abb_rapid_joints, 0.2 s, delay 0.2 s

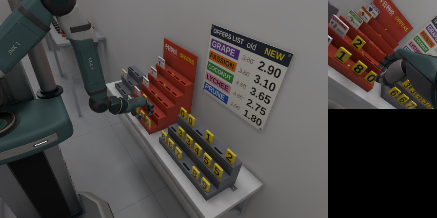R joints -90 42 134 -58 0, 46 505 100, 0 42 -91, 1 91 42, 21, tips 15 29 124, 24 65 125, 6 64 125. Torso joints 665. Base. Camera 719 175 688, -68 43 -60, 52 85 2
MoveAbsJ [-89.7,42.4,134.1,-58.3,0.1], vmax, fine, tool0;
g_MoveTo 20.8;
Set_thumb [14.8,28.6,124.1];
Set_index [24.1,64.7,125.4];
Set_middle [6.0,64.1,124.7];
Set_torso [664.8];
Set_base [0.0,0.0,0.0];

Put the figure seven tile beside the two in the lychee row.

MoveAbsJ [-89.7,42.5,134.0,-58.2,0.1], vmax, fine, tool0;
g_MoveTo 20.9;
Set_thumb [14.7,28.8,124.1];
Set_index [24.2,64.7,125.2];
Set_middle [6.0,64.5,124.7];
Set_base [97.1,0.0,0.0];
